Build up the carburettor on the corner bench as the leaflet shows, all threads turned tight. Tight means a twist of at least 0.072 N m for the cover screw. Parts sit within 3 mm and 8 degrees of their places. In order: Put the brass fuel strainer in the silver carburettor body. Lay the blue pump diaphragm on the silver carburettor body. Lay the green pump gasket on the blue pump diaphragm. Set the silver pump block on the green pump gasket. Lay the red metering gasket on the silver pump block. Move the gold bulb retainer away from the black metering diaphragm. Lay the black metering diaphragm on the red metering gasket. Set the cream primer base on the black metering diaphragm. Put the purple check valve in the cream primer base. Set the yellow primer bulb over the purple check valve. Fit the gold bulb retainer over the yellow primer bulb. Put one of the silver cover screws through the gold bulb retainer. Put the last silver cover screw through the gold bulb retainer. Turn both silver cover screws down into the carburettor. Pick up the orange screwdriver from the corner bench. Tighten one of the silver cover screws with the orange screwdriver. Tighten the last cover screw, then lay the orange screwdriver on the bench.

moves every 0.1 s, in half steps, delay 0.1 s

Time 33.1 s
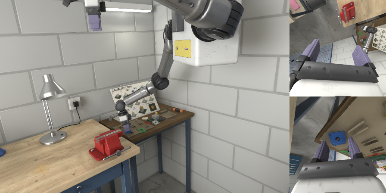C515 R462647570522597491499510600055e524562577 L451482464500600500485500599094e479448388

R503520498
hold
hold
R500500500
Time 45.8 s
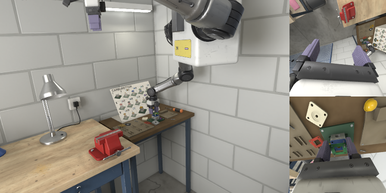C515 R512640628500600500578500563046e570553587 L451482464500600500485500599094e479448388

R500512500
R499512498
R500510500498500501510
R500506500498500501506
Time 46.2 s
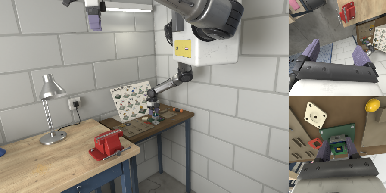C515 R512642628500600500578500563046e569554587 L451482464500600500485500599094e479448388

R500502500
hold
hold
hold
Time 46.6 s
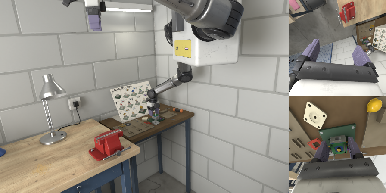C515 R512643628500600499578501563056e568554587 L451482464500600500485500599094e479448388

hold
hold
R500474500
R500446500
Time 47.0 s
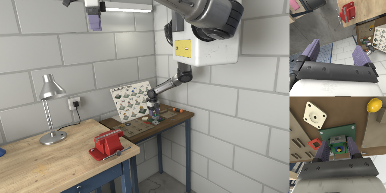C515 R512643628500600499578501563052e568554587 L451482464500600500485500599094e479448388

R501420502
R500418496503498501504
R502438468511494507500
R505470439520490514500
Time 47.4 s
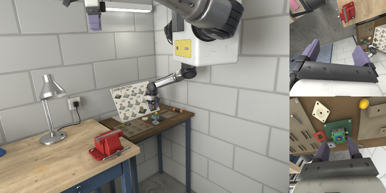C515 R512628627499600501577500563052e576549589 L451482464500600500485500599094e479448388

R508512409527486519500
R506544401531484521500
R505566418526486520500
R503576447517492513500
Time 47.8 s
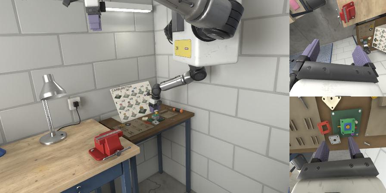C515 R513631610485597519571497570056e589551578 L451482464500600500485500599094e479448388

R498570478509496507500
R499558491
R502534499
hold
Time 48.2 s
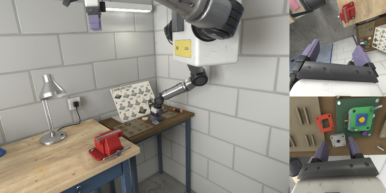C515 R513644605480595524569496572056e588558568 L451482464500600500485500599094e479448388

hold
hold
R503510498
R506522494
R504528495
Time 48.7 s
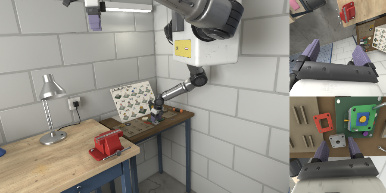C515 R514646605480595524569496572056e587559568 L451482464500600500485500599094e479448388

R498524501
R495520508
R497518507
R497512502
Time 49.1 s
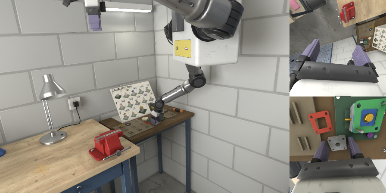C515 R514651605480595524569496572056e584560567 L451482464500600500485500599094e479448388

hold
hold
R503500501502500499484
hold
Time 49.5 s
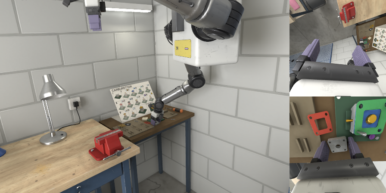C515 R513652605480595524569496572056e583561567 L451482464500600500485500599094e479448388

R500500500
hold
hold
hold
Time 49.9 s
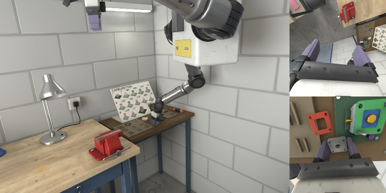C515 R513652605481595525569495572046e583561567 L451482464500600500485500599094e479448388

hold
hold
R500476500500500500492
R500452500
R501430502
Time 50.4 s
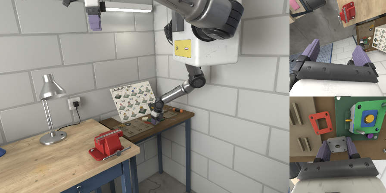C515 R513651605481595525569495572046e584561567 L451482464500600500485500599094e479448388

R500422504498500501500
R500426519492504495500
R503440540484508489500
R502474569474514483500
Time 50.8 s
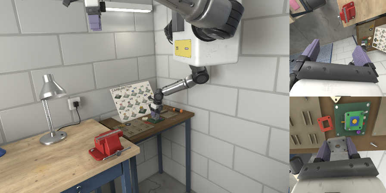C515 R514635607483596522570496571046e590555570 L451482464500600500485500599094e479448388

R505506583468516477500
R503516575470516481500
R501512553480510486500
R503508524489506493500
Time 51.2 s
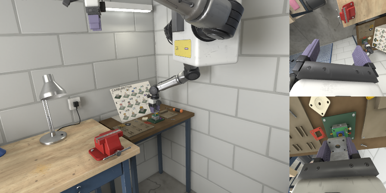C515 R514635622497600503577500564046e580551585 L451482464500600500485500599094e479448388

R501504509
hold
hold
hold
R502504499
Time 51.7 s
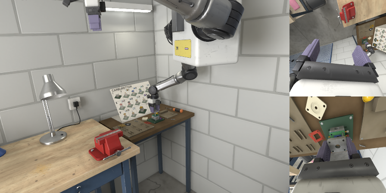C515 R514635624500600500578501562046e576551587 L451482464500600500485500599094e479448388

R502508499
R502512499501500497500
R500512500
R500512500
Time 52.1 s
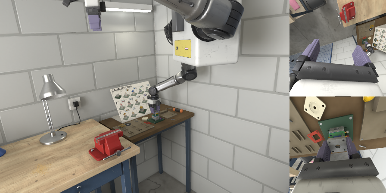C515 R515637624501600500578499562046e576551587 L451482464500600500485500599094e479448388

R500512500
R500512500
R500512500
R500510500
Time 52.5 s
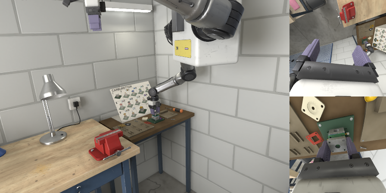C515 R515640624501600500578499562046e574552586 L451482464500600500485500599094e479448388

R500510500
R500512500
R500512500500500500510
R500506500500500500506
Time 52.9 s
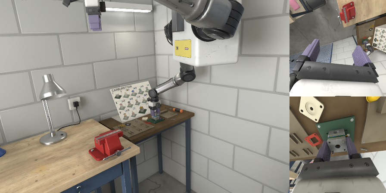C515 R515642624501600500578499562046e573553586 L451482464500600500485500599094e479448388

R500502500
hold
hold
hold
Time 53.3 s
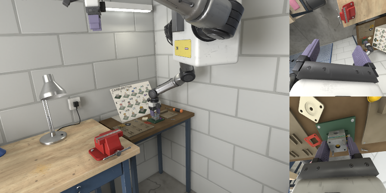C515 R515643624501600500578499562052e572554586 L451482464500600500485500599094e479448388

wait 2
R500474500
R500446500498502501503
R497422499498508501500
R491424493497520499500
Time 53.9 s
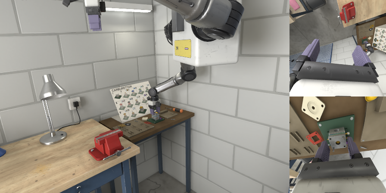C515 R515637624501600500578500562052e575552587 L451482464500600500485500599094e479448388

R478456478492546498500
R469496467487574498500
R458522457484594500500
R455530457482600501500e459556447
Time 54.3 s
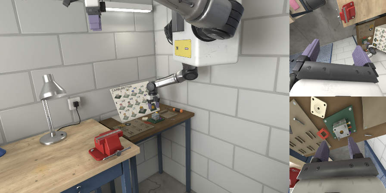C515 R511628621501600495593501536055e577552585 L451482464500600500485500599094e479448388

R454532458483600503500
R455534459484598505500
R459538462485592506500
R463542469488578507500
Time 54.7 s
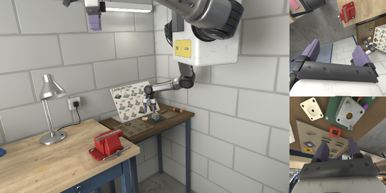C515 R502634612491599485594504467055e569564573 L451482464500600500485500599094e479448388

R478546483493548504500
R490548492
R500530500501504502500
R501512502
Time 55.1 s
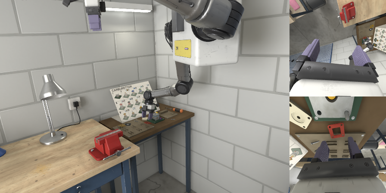C515 R497644608482597484575503434055e562570564 L451482464500600500485500599094e479448388

hold
hold
hold
hold
R490508492499500498500
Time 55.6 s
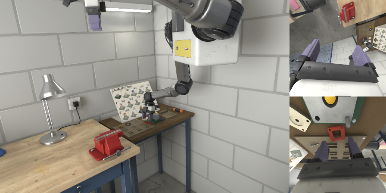C515 R497645608482597485575504434055e561570564 L451482464500600500485500599094e479448388

R483518482
R483524482
R491524489
R495524496
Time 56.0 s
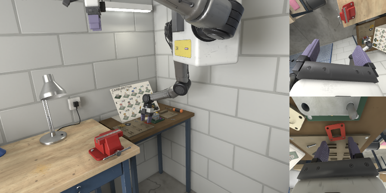C515 R494649605482597484575503434055e559571563 L451482463500600500485500599094e479448388

R495520496
R496512498
hold
R502504499500502500485
hold
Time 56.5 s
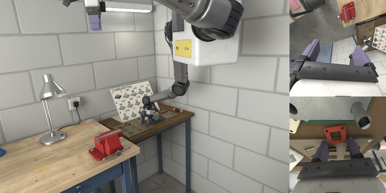C515 R493652605482597484575503434055e556571563 L451482464500600500485500599094e479448388

hold
R500504500
hold
R499504498
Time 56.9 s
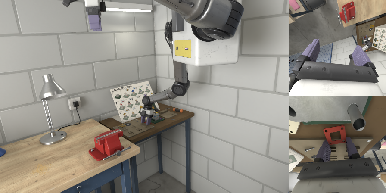C515 R494652605482597485574503433046e556571562 L451482464500600500485500599094e479448388

R501504497498498501493
R501504497498500501504
hold
R501504497500500500500
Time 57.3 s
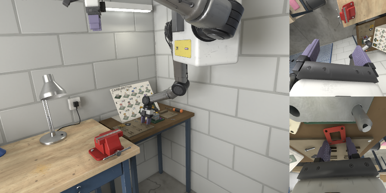C515 R493652605482597484575503434045e556571563 L451482464500600500485500599094e479448388

hold
hold
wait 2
R501480497
R501454497
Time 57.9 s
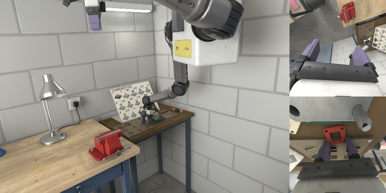C515 R493652605482597484575503434045e556571563 L451482464500600500485500599094e479448388

R502430499
R504422502
R516426516504506495500
R534442533509510488500
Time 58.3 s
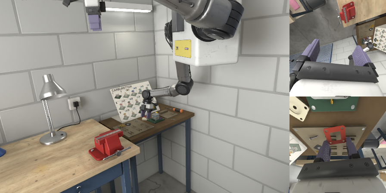C515 R494638605482597485575503433045e562570562 L451482464500600500485500599094e479448388

R554478556514516480500
R569510568516520476500
R564522560515520479500
R543516542512514486500
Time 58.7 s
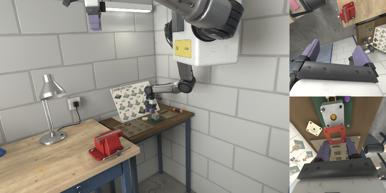C515 R506635616495600496566500425045e567568565 L451482464500600500485500599094e479448388

R520508521507506491500
R507502508502502496500
hold
hold
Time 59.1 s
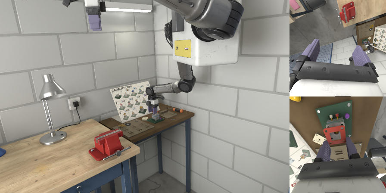C515 R510636620500600500563500422045e567567567 L451482464500600500485500599094e479448388

R500502500
R500506500499500498500
R502510499498500497500
R501512497
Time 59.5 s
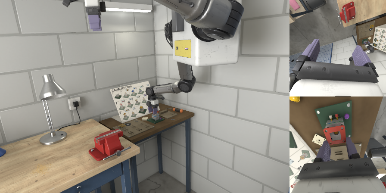C515 R510636620500600500563500422045e567567567 L451482464500600500485500599094e479448388

R500512500499500498500
R502512499
R500512500
R500512500
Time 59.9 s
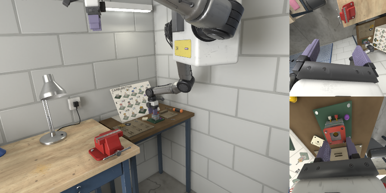C515 R510639620501600499563498422045e566567567 L451482464500600500485500599094e479448388

R500512500500500500510
R500508500500500500507
hold
hold
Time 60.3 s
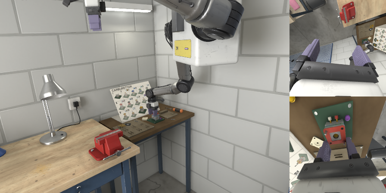C515 R510641620501600499563498422045e565568567 L451482464500600500485500599094e479448388

hold
hold
hold
hold
R500472500e516494507
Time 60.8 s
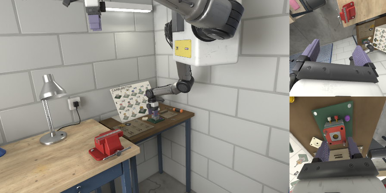C515 R510641620502600499563498422052e565568567 L451482464500600500485500599094e479448388

R500444500
R501420502
R495416499498500501503
R465436488498498504500
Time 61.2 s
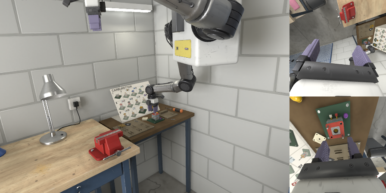C515 R510631620501600499563498422052e569566568 L451482464500600500485500599094e479448388

R431466478496494505500
R401506466495492508500
R387534463495490508500
R383550460494490510500
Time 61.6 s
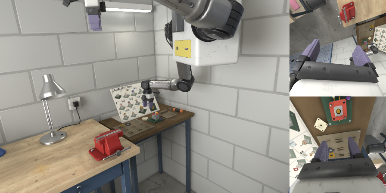C515 R498624616498600497565499424055e564567569 L451482464500600500485500599094e479448388

R380550460494488510500e405510496
R381548461494490510500e403504497
R381546461494490510500
R383548460494490510500
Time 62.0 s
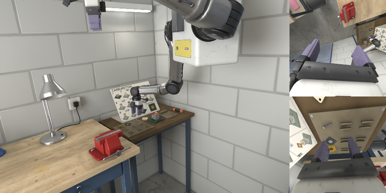C515 R474634608492599493571500429055e544569568 L451482464500600500485500599094e479448388

R393544461496490509500
R415534471498492508500
R441522479497494507500
R471512490
